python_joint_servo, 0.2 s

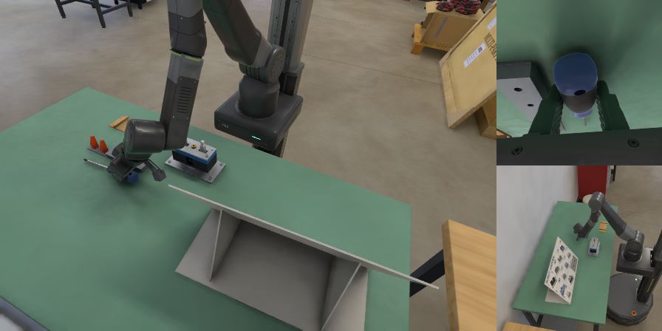R joints 6 54 102 -66 37 138, 539 -204 20, 4 -55 -83, 100 7 0, 32. Torso joints 506. Base. Camera 852 330 612, -64 -28 -71, -46 88 7
arm.servo_j([0.112, 0.939, 1.779, -1.147, 0.643, 2.412])
arm.gripper.move(0.032)
torso.move(0.506)
base.move(0.000, 0.000, 0.000)

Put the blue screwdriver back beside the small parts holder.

arm.servo_j([0.112, 0.941, 1.780, -1.155, 0.642, 2.420])
arm.gripper.move(0.023)
